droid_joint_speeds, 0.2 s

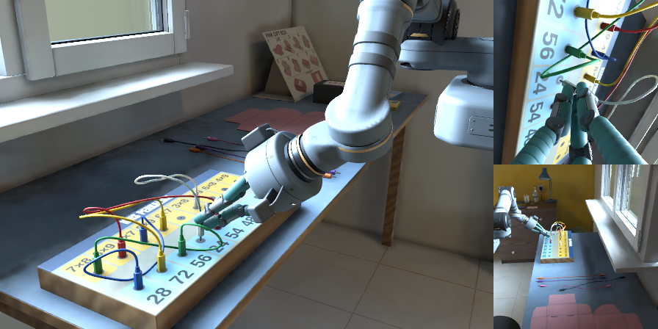R joints -13 -77 66 84 -87 67 157, 441 463 84, 78 1 -62, 32 85 42, 7. Torso joints 727. Camera 58 1030 430, 45 -82 -35, -88 -48 0

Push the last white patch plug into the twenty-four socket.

[-0.01, 0.02, 0.02, -0.02, 0.01, -0.01, -0.01, 1.00, 0.000]
